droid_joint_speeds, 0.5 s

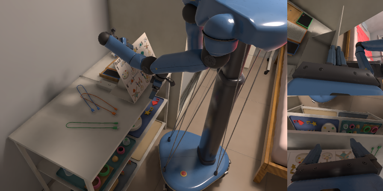R joints -41 -22 137 -15 -104 50, 301 -102 93, 30 -8 -95, 26 97 0, 94. L joints -39 55 53 58 -110 136, 431 -297 310, -63 -52 -58, -77 38 50, 7. Torso joints 673. Base. Camera 410 1002 1054, -3 -74 -67, -100 5 -1

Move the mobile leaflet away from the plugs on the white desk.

[0.00, 0.00, 0.00, 0.00, 0.00, 0.00, 0.00, 0.32, -0.17, 0.39, 0.05, -0.04, 0.27, 1.00, 0.000, 0.000, 0.000, 0.000]
